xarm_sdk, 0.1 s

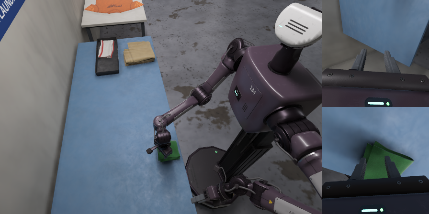R 469 15 64, 0 1 -100, 51 -86 -1, 42. L 362 313 227, 71 3 -71, -71 -4 -71, 40. Base. Camera 540 447 1105, -8 -60 -80, -99 13 0
right.set_servo_cartesian([469.1, 15.2, 63.9, -179.6, -0.1, 30.9])
right.set_gripper_position(326)
left.set_servo_cartesian([362.0, 313.4, 226.9, -134.9, -0.1, -87.2])
left.set_gripper_position(309)
base.move(0.0, 0.0, 0.0)

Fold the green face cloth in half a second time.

right.set_servo_cartesian([471.1, 15.1, 61.9, -179.7, -0.2, 32.3])
left.set_servo_cartesian([362.4, 313.5, 226.6, -134.9, -0.1, -87.2])
base.move(0.2, 0.0, 0.0)
